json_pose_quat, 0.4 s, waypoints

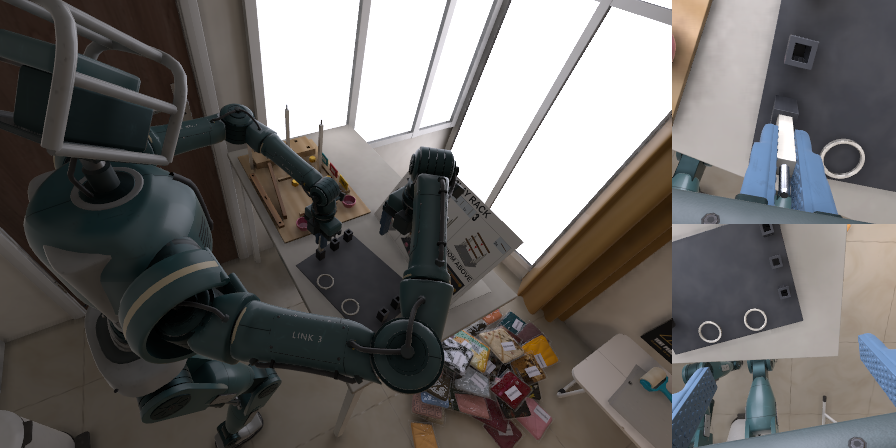R 459 -299 328, -1 -2 -100, 1 -100 2, 110. L 449 -38 84, 0 0 -100, 5 -100 0, 11. Base. Camera 41 -518 869, 46 48 -74, 77 -63 8
{"right": {"position": [0.459, -0.299, 0.328], "rotation": [0.011, 1.000, 0.005, -0.003], "gripper": 0.110}, "left": {"position": [0.449, -0.038, 0.084], "rotation": [0.002, -1.000, -0.024, 0.000], "gripper": 0.011}, "base": [0.000, 0.000, 0.000]}

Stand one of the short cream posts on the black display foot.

{"right": {"position": [0.458, -0.299, 0.328]}, "left": {"position": [0.449, -0.038, 0.077], "rotation": [0.002, -1.000, -0.024, -0.001], "gripper": 0.000}}
